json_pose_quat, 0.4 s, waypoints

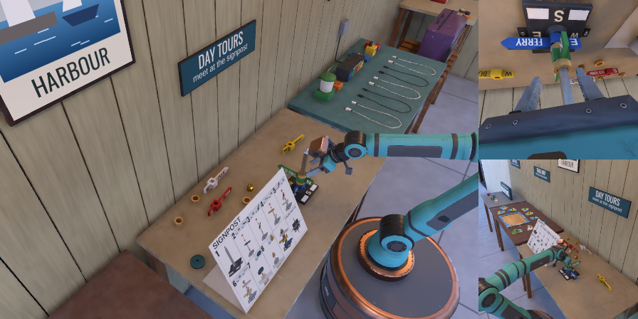R 460 148 140, 59 19 -78, -31 95 0, 60. Base. Camera 77 1174 1203, 43 -58 -70, -79 -61 2
{"arm": {"position": [0.460, 0.148, 0.140], "rotation": [0.325, -0.151, 0.932, 0.051], "gripper": 0.060}, "base": [0.000, 0.000, 0.000]}

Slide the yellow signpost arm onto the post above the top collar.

{"arm": {"position": [0.480, 0.098, 0.159], "rotation": [0.182, -0.291, 0.938, 0.053]}}
